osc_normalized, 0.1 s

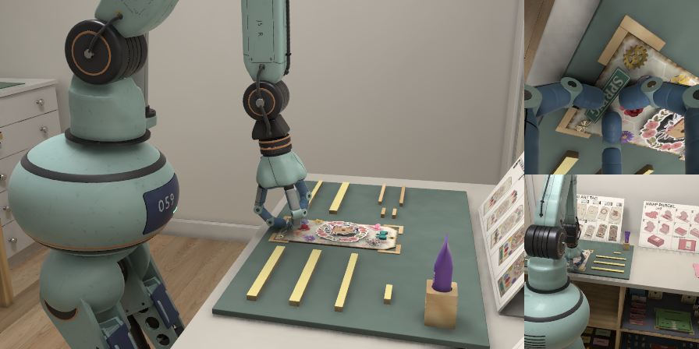R 340 10 19, 17 1 -99, 98 4 17, 15, tips 0 -15 132, 14 8 131, -14 8 131. Base. Camera 588 -985 446, -28 91 -30, 96 29 -2

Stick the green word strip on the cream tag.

[-0.004, -0.001, 0.000, 0.000, -0.014, -0.004, 0.81, 0.000, 0.000, 0.000, 0.000, 0.000, 0.000, 0.000, 0.000, 0.000, 0.000, 0.000, 0.000]
